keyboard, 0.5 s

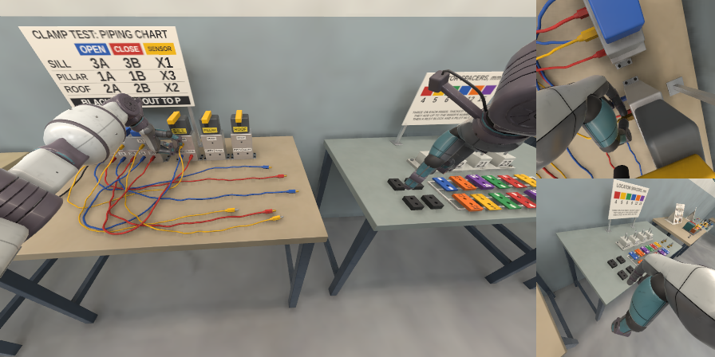R 363 273 340, -18 98 13, 83 7 56, 60, tips 22 3 153, 21 113 154, 9 54 92. L -390 435 742, 84 46 29, 48 -88 3, 0, tips 22 -44 133, 28 -70 137, 9 -56 79. Base. Head -4 40. Camera 532, 0 64 77, 100 0 0

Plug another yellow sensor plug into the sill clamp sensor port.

L> w3 thumb -3 9 6 index -2 -9 8
